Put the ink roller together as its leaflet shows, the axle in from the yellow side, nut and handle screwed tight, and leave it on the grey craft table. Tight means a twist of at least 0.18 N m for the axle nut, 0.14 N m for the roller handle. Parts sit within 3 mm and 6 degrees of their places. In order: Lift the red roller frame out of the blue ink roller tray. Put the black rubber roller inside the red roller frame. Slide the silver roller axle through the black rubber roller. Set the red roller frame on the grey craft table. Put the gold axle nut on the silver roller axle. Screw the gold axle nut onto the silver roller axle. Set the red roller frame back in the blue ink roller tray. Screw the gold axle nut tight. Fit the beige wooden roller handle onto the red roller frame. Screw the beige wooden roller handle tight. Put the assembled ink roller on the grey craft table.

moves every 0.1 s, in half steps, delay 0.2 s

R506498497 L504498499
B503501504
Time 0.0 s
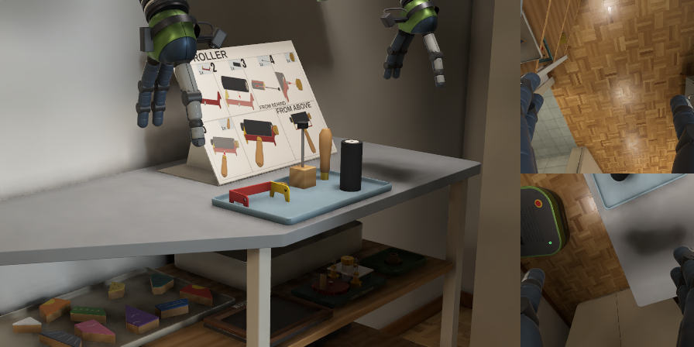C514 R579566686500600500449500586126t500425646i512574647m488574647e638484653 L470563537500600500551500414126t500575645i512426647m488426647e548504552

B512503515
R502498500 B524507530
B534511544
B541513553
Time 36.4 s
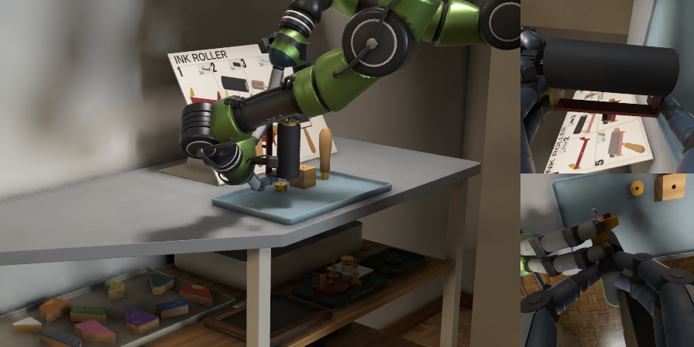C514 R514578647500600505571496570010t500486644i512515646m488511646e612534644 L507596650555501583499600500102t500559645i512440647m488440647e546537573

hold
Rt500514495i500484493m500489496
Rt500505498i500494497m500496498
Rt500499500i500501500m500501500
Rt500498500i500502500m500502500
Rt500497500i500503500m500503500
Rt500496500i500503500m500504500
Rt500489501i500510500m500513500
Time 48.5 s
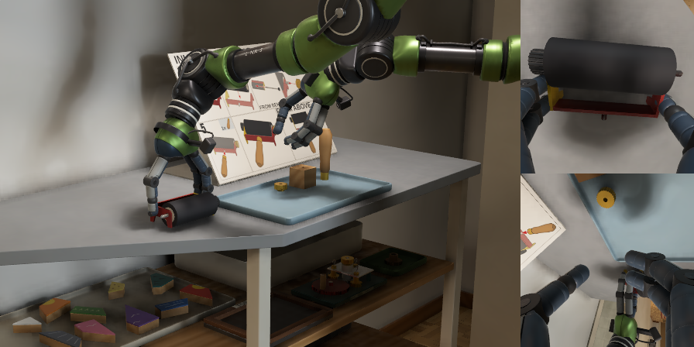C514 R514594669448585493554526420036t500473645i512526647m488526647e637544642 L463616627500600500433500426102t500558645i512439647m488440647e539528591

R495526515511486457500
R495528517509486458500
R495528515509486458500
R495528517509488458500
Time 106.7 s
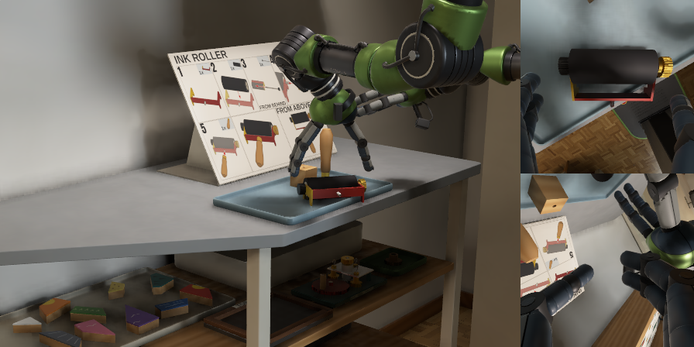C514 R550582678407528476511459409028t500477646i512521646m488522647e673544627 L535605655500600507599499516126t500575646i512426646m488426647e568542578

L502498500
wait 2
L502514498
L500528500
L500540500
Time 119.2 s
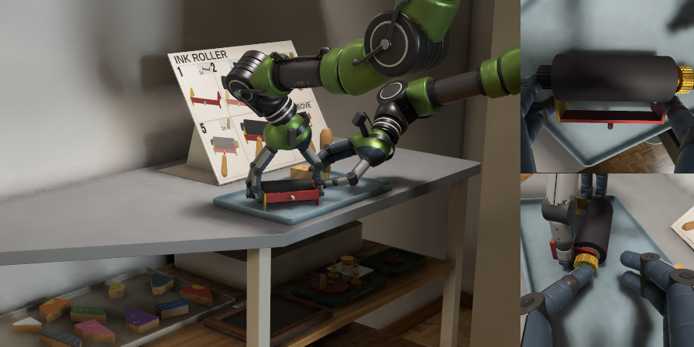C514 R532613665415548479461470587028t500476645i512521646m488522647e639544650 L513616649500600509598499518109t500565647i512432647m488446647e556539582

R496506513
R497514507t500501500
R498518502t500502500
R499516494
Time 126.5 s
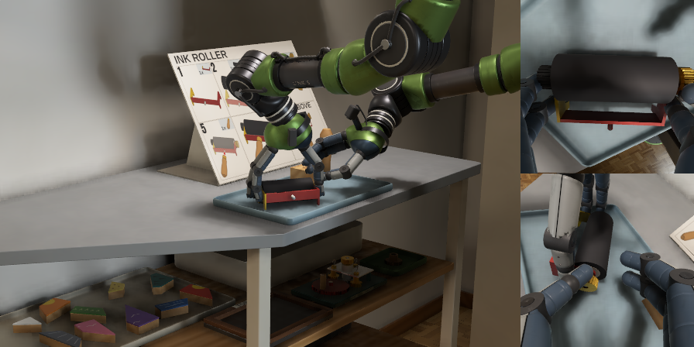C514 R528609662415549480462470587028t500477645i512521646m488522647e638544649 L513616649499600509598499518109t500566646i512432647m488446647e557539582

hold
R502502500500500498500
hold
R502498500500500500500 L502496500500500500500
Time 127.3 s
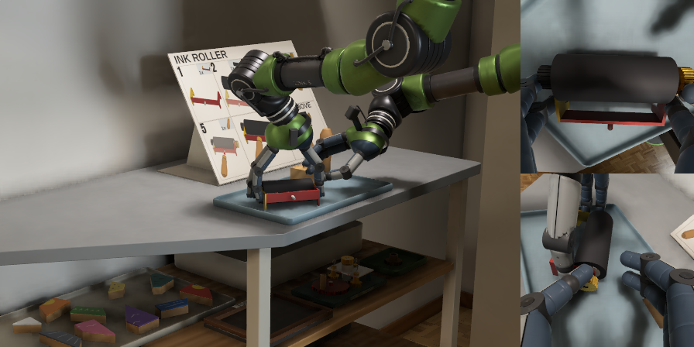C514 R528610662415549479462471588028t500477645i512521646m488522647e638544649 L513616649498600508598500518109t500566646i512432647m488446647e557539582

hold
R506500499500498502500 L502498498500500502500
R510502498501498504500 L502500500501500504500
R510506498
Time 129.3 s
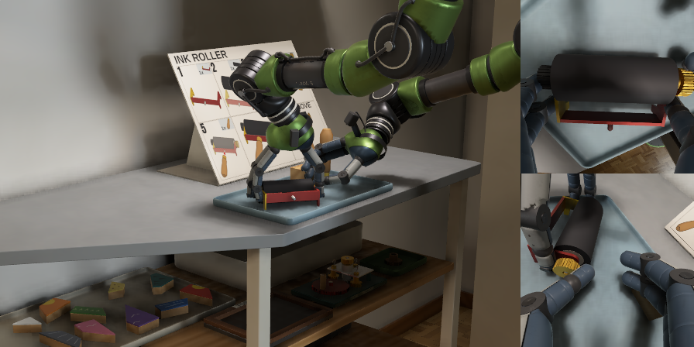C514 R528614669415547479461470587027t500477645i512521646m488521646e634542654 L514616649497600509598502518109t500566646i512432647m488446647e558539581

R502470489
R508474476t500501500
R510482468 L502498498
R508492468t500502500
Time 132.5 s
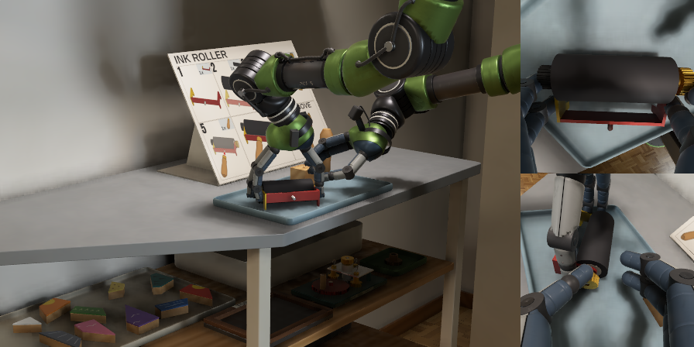C514 R530609662414547479462469587028t500477645i512521646m488522647e639544649 L513616649497600509598502518109t500566646i512432647m488446647e558539581

R500510502498500498500
hold
R500504502
R499502506
R498500511
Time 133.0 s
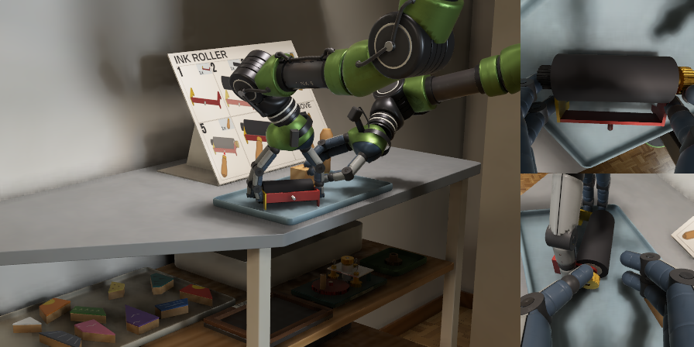C514 R529610662415547478461471588028t500477645i512521646m488522647e638544650 L514616649496599509598502519109t500566646i512432647m488446647e558539581

R498502513
R499502514
R499506514
R498510513t500502500
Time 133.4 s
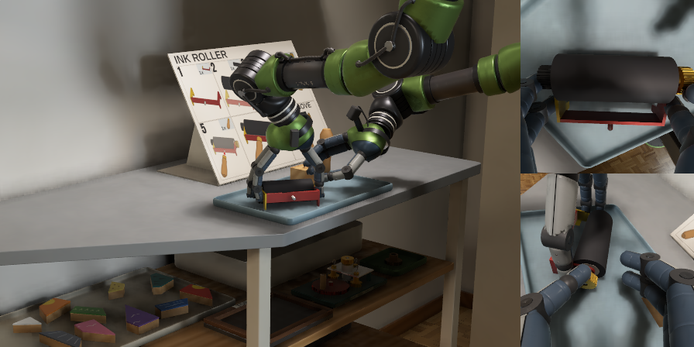C514 R529610664415547478461471588030t500475645i512521646m488522647e637543651 L514616649496599509598502519109t500566646i512432647m488446647e558539581

R498512513t500501500
R498516513t500500501
R500518510
R499514508t500498501
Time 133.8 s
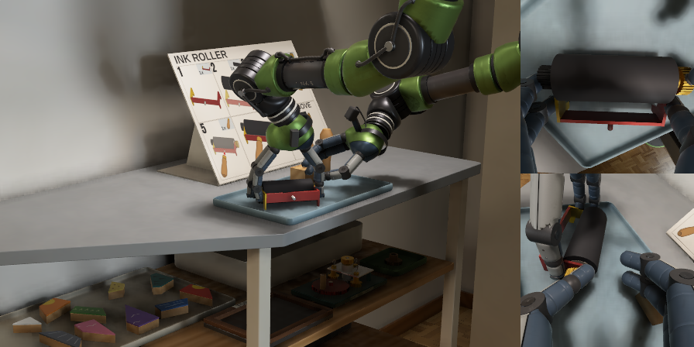C514 R528612667415548478461471588026t500479645i512521646m488522647e635543652 L513616649497600509598502519109t500566646i512432647m488446647e558539581

R499502508t500497501
R499488508
R500476500t500497500
R502472489
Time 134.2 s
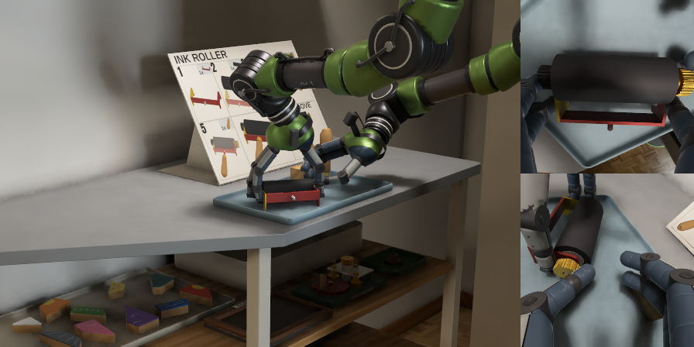C514 R528613669415548478461471587027t500477646i512521646m488522646e633542654 L513616649497600509598502518109t500566646i512432647m488446647e558539581

R506474477t500500499
R509482470
R510494468
R510504474
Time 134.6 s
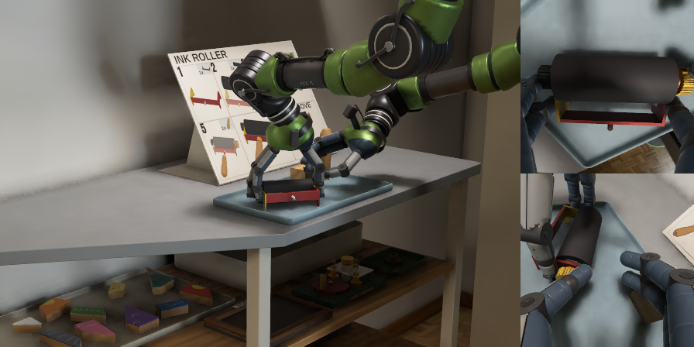C514 R528609666415548478461471587028t500476645i512521646m488522647e637543651 L513616649497600509598502518109t500566646i512432647m488446647e558539581

R505510483
R503514493
R502510500
R501504504
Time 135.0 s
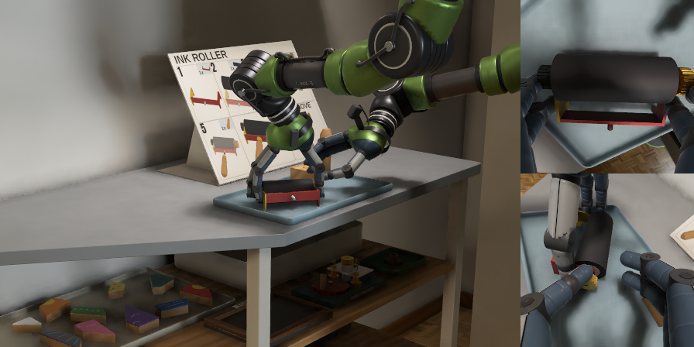C514 R529610662415548478461471587028t500477645i512521646m488522647e638544649 L513616649497600509598502518109t500566646i512432647m488446647e558539581

R499502506
R500500510t500500501
R499500514
R499502514
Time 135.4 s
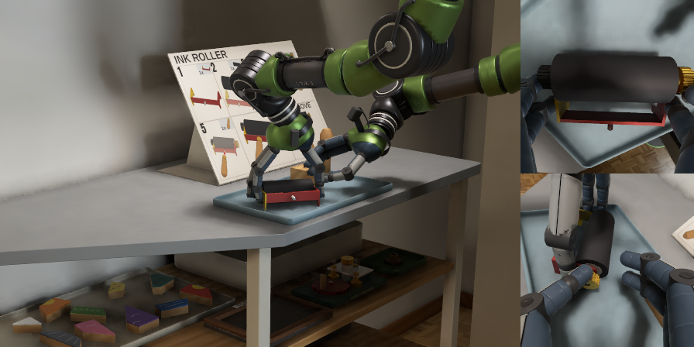C514 R529610663415547478461471588029t500476645i512521646m488522647e638544650 L514616649496599509598502519109t500566646i512432647m488446647e558539581

R497506515t500504499
R497510515
R497516515t500504499
R499516514t500501500
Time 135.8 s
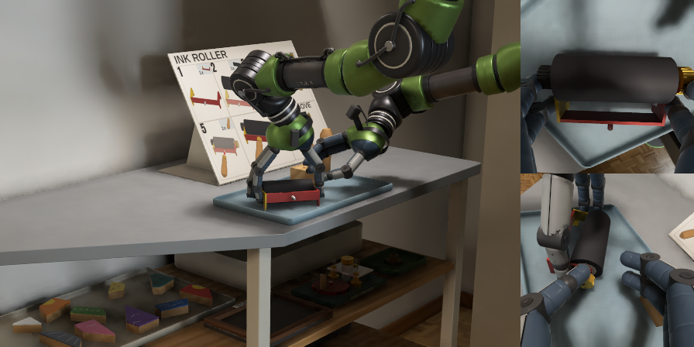C514 R529610665415547478461471588028t500477645i512521646m488522647e636543651 L514616649496600509598502519109t500566646i512432647m488446647e558539581

R500518512t500499501
R499512508t500498501
R499502508t500497501
R499488508
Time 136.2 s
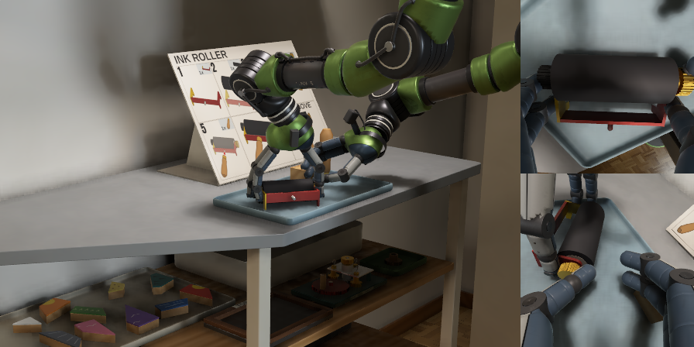C514 R528613668415548478461471588025t500480645i512521646m488522647e634542653 L513616649497600509598502519109t500566646i512432647m488446647e558539581

R500476502t500497501
R502470489t500499500
R506474477
R508484468
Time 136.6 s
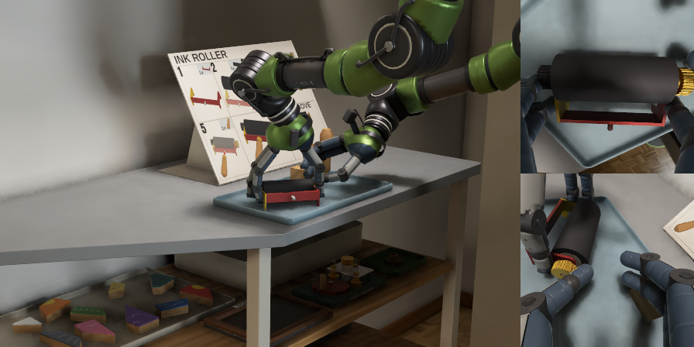C514 R528610668415548478461471587028t500477646i512521646m488522647e635542653 L513616649497600509598502518109t500566646i512432647m488446647e558539581

R510494468
R510502474
R505510485
R503514493
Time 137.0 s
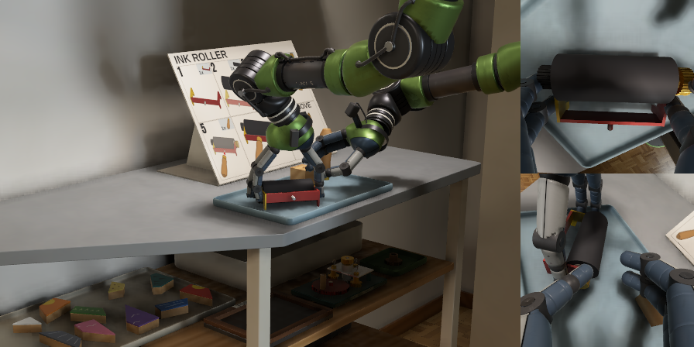C514 R529609664415548478461471587028t500477646i512521646m488522647e639544649 L513616649497600509598502518109t500566646i512432647m488446647e558539581

R502512500
R502506502
R501504506
R500502510
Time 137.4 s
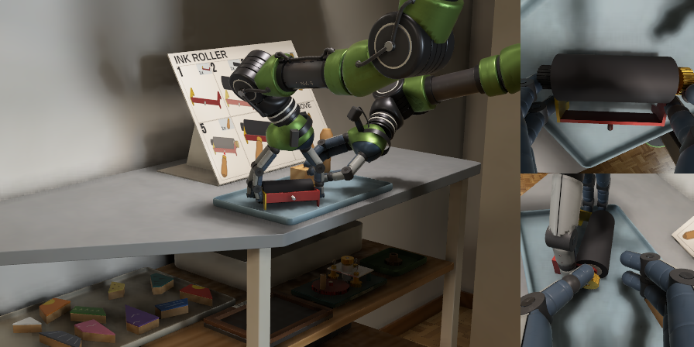C514 R529610662415547478461471587027t500478645i512521646m488522647e638544650 L514616649496599509598502518109t500566646i512432647m488446647e558539581

R499502514
R499502514t500499500
R498504513
R498508511
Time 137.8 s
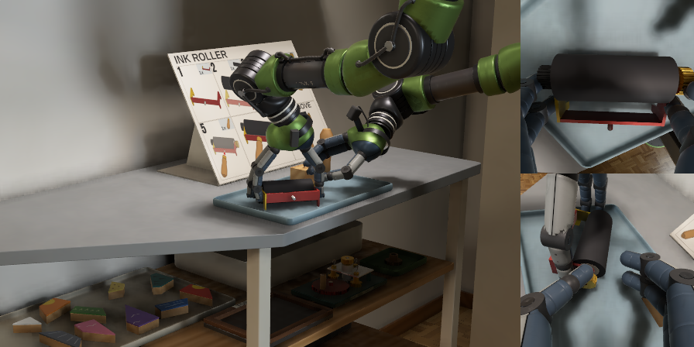C514 R529610664415547478461471588028t500477645i512521646m488522647e637543651 L513616649497600509598502519109t500566646i512432647m488446647e558539581

R498512513
R500516512t500498501
R500518512
R501516508
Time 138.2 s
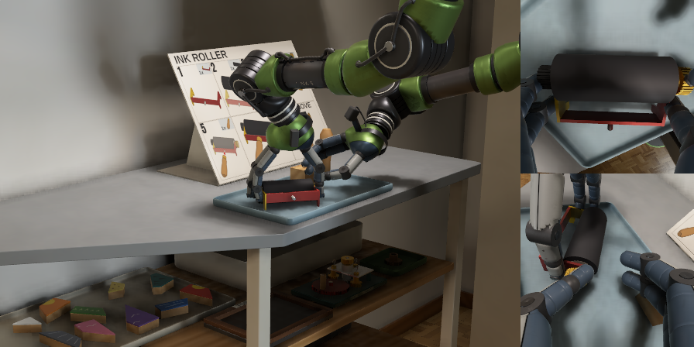C514 R528611666415547478461471588026t500478645i512521646m488522647e635543652 L514616649497600509598502519109t500566646i512432647m488446647e558539581

R499504508
R499492508t500496501
R500478500
R502470489t500499500
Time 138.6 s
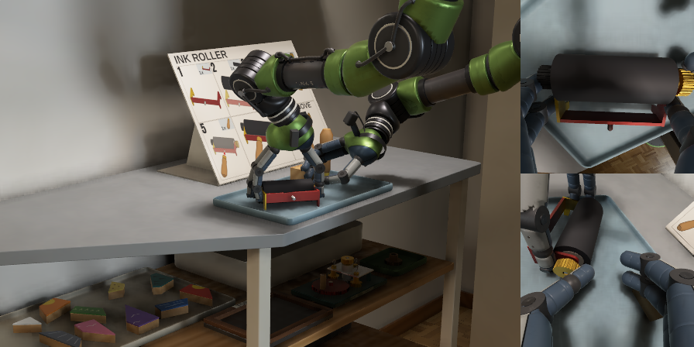C514 R528613668415548478461471588028t500477646i512521646m488522647e633542654 L513616649497600509598502518109t500566646i512432647m488446647e558539581

R506474477t500501500
R509482470
R509494470
R510500474
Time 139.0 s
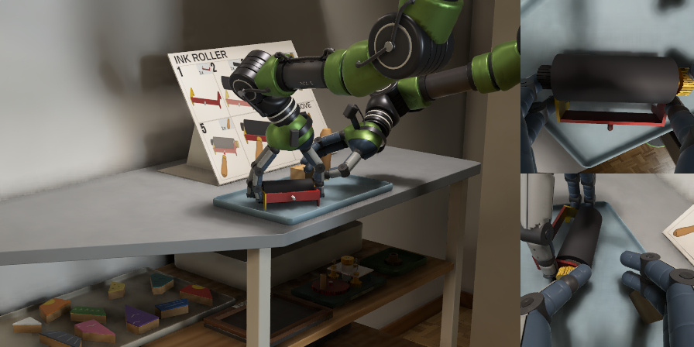C514 R528609666415548478461471587029t500476646i512521646m488522647e637543651 L513616649497600509598502518109t500566646i512432647m488446647e558539581

R505502483
hold
hold
hold
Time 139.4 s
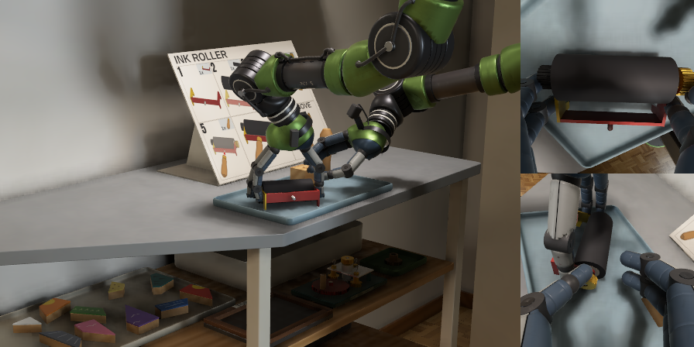C514 R529609662415548478461471587029t500476646i512521646m488522647e639544649 L513616649497600509598502518109t500566646i512432647m488446647e558539581

R502506500500500502500
R502512500
R500510502
R499504506
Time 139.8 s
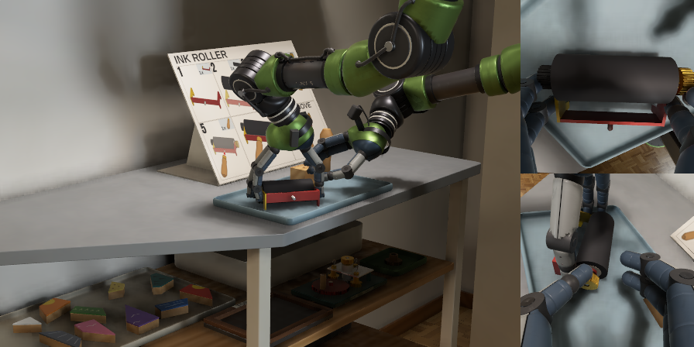C514 R529610662415547478461470587028t500476646i512521646m488522647e639544649 L513616649497600509598502518109t500566646i512432647m488446647e558539581

R498502511
R497502515
R497504517t500502499
R497508519502502500500
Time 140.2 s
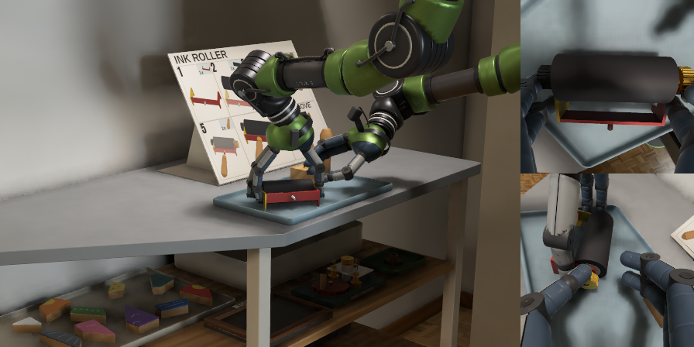C514 R529610663414547478461471587031t500474646i512521646m488522647e637543650 L513616649496599509598502519109t500566646i512432647m488446647e558539581

R498516521t500505499
R497522519 Lt500477503i500521503m500523499
R499518514
R498508513
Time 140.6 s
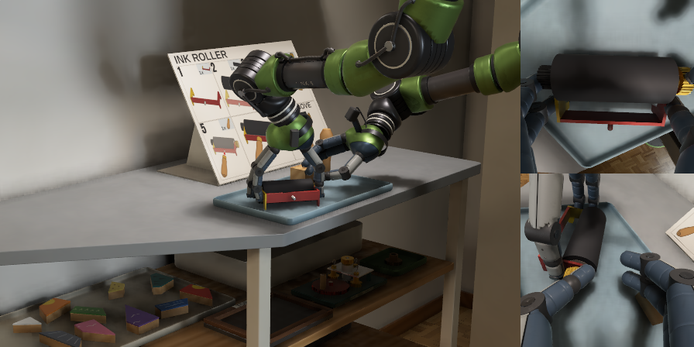C514 R528612667414547478462471588025t500479645i512521646m488522647e635543652 L513616649497600509598502519109t500566646i512432647m488446647e558539581

R499492508t500498500
R500476502t500498500
R504468487
R507470472
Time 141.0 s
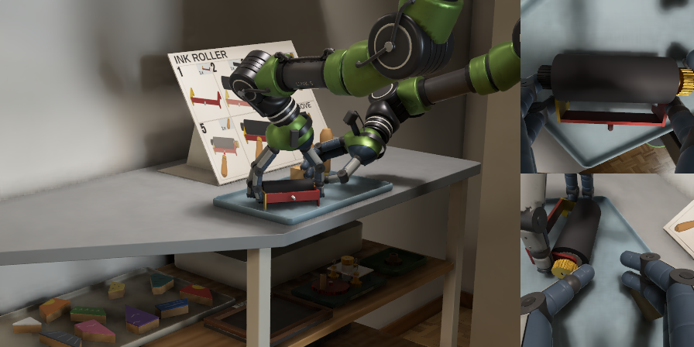C514 R528611669414547479462470588027t500477645i512521646m488522647e634542653 L513616649497600509598502518109t500566646i512433647m488446647e558539581

R510482464
R509494462
R509506472
R505512485
